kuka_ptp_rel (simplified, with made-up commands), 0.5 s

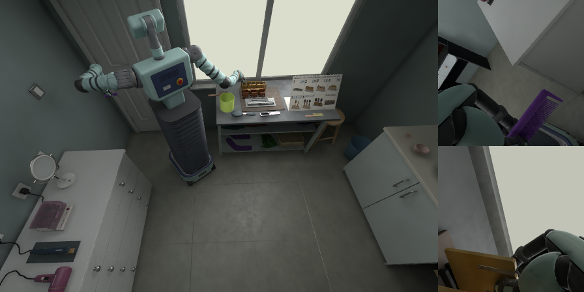R joints -35 29 43 74 34 -31 -12, 4 -757 862, -31 -45 -84, 82 -58 1, 0, tips 13 34 104, 19 46 106, 4 46 106. L joints 58 63 -67 82 144 -131 -130, 412 350 1031, 6 -24 -97, 91 -38 15, 0, tips 13 -31 104, 18 -41 105, 3 -42 105. Torso joints 406. Base. Camera -1093 342 1996, 47 -32 -82, -61 -80 -4

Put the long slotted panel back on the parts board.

R: PTP_REL {A1 0.66, A2 1.02, A3 -1.71, A4 -3.91, A5 0.49, A6 3.81, A7 -2.05}
